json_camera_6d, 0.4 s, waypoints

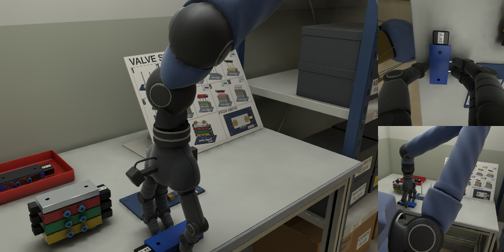R -28 190 634, 0 93 36, -63 -28 72, 50, tips 0 -37 177, 15 36 178, -15 36 178. Base. Camera 427, 0 -93 -36
{"arm": {"position": [-0.028, 0.190, 0.634], "rotation": [-0.775, 0.225, -0.591, -0.633, -0.282, 0.721], "gripper": 0.050, "thumb": [0.000, -0.037, 0.177], "index": [0.015, 0.036, 0.178], "middle": [-0.015, 0.036, 0.178]}, "base": [0.000, 0.000, 0.000]}

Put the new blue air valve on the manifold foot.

{"arm": {"position": [-0.029, 0.169, 0.626], "rotation": [-0.837, 0.194, -0.512, -0.547, -0.302, 0.780], "gripper": 0.033, "thumb": [0.000, -0.021, 0.172], "index": [0.015, 0.023, 0.175], "middle": [-0.015, 0.024, 0.175]}, "base": [0.000, 0.000, 0.000]}
